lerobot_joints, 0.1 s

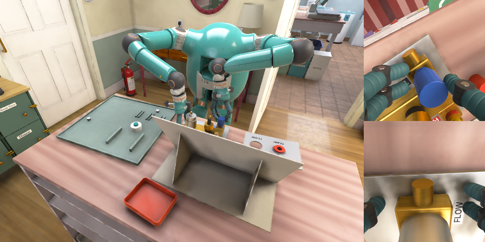R joints 105 53 -92 101 99 -64 -108, 477 -78 874, -1 16 -99, -100 8 2, 86, tips 0 -52 146, 12 51 147, -12 51 147. L joints 114 47 -91 115 -92 85 143, 426 88 922, 17 20 -97, 61 75 26, 37, tips 0 30 146, 12 -24 146, -12 -24 146. Torso joints 447. Base. Camera 1198 101 1460, -77 -21 -60, -27 96 1
{"right_j1.pos": 105.2, "right_j2.pos": 53.0, "right_j3.pos": -91.9, "right_j4.pos": 100.6, "right_j5.pos": 99.1, "right_j6.pos": -63.8, "right_j7.pos": -108.4, "right_grip.pos": 68, "right_thumb_x.pos": 0.0, "right_thumb_y.pos": -52.2, "right_thumb_z.pos": 145.5, "right_index_x.pos": 11.5, "right_index_y.pos": 51.1, "right_index_z.pos": 146.6, "right_middle_x.pos": -11.5, "right_middle_y.pos": 50.6, "right_middle_z.pos": 146.5, "left_j1.pos": 114.0, "left_j2.pos": 46.9, "left_j3.pos": -91.1, "left_j4.pos": 115.3, "left_j5.pos": -92.3, "left_j6.pos": 84.9, "left_j7.pos": 143.2, "left_grip.pos": 29, "left_thumb_x.pos": 0.0, "left_thumb_y.pos": 29.8, "left_thumb_z.pos": 146.2, "left_index_x.pos": 11.5, "left_index_y.pos": -24.4, "left_index_z.pos": 146.3, "left_middle_x.pos": -11.5, "left_middle_y.pos": -24.2, "left_middle_z.pos": 146.5, "t1.pos": 446.9, "forward.pos": 0.0, "left.pos": 0.0, "turn_left.pos": 0.0}

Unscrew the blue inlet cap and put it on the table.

{"right_j1.pos": 104.6, "right_j2.pos": 53.0, "right_j3.pos": -92.7, "right_j4.pos": 101.7, "right_j5.pos": 96.7, "right_j6.pos": -62.0, "right_j7.pos": -106.6, "right_grip.pos": 67, "right_thumb_x.pos": 0.0, "right_thumb_y.pos": -52.2, "right_thumb_z.pos": 145.6, "right_index_x.pos": 11.5, "right_index_y.pos": 47.0, "right_index_z.pos": 148.4, "right_middle_x.pos": -11.5, "right_middle_y.pos": 50.9, "right_middle_z.pos": 146.5, "left_j1.pos": 109.7, "left_j2.pos": 53.5, "left_j3.pos": -86.2, "left_j4.pos": 110.5, "left_j5.pos": -84.1, "left_j6.pos": 79.7, "left_j7.pos": 130.9, "left_grip.pos": 26, "left_thumb_x.pos": 0.0, "left_thumb_y.pos": 26.3, "left_thumb_z.pos": 145.2, "left_index_x.pos": 11.5, "left_index_y.pos": -24.0, "left_index_z.pos": 146.2, "left_middle_x.pos": -11.5, "left_middle_y.pos": -23.8, "left_middle_z.pos": 146.4, "t1.pos": 446.2, "forward.pos": 0.2, "left.pos": -0.3, "turn_left.pos": 0.0}
